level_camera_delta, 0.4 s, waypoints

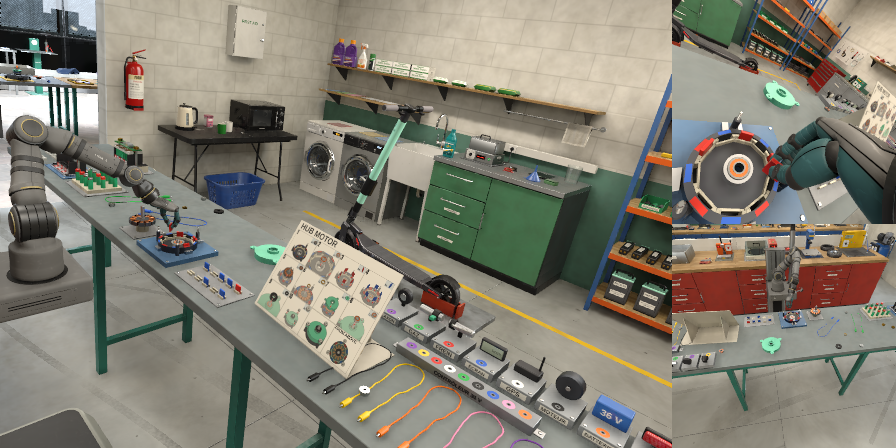R -498 658 1571, 7 98 20, 100 -7 0, 0, tips 12 33 104, 19 45 106, 5 45 105. Base. Camera 773, 5 34 94, 99 -15 0

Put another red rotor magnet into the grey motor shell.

R459540544500517498500t503520492i498488495m500491495
